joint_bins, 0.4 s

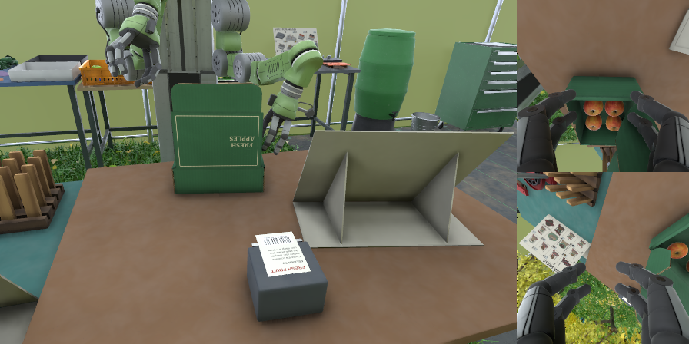R joints -32 -2 83 63 32 -149 -58, 551 -40 319, 60 -16 -79, -49 71 -51, 43, tips 18 -32 147, 18 27 146, -18 26 147, -18 -27 147. L joints 26 -5 86 29 91 -160 -126, 493 313 123, 1 -34 -94, 100 2 0, 78, tips 19 47 146, 18 -47 147, -18 -47 147, -18 48 147. Torso joints 642. Base. Camera 1396 204 486, -89 8 -45, 7 100 3

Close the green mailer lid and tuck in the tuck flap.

101 150 116 124 107 135 88 78 128 129 129 128 136 130 128 136 130 128 120 130 128 128 128 128 128 128 128 158 128 128 128 128 128 128 128 128 128 128 128 128 128 128 128 128
